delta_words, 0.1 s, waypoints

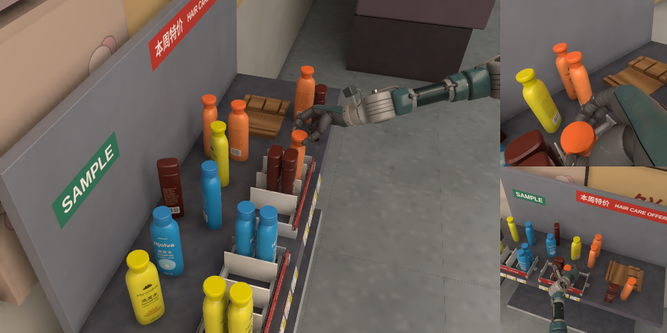R 148 768 1017, -69 66 -31, -42 -1 91, 35, tips 15 22 124, 24 73 125, 6 72 125, -10 42 56, -22 42 51. Base. Camera 975, 1 65 76, 100 -1 0

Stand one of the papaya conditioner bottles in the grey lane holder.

R left 1 up 1 tipaway 0 close 14t502523494i498487497m500490497r500500501l501499501 B500501500
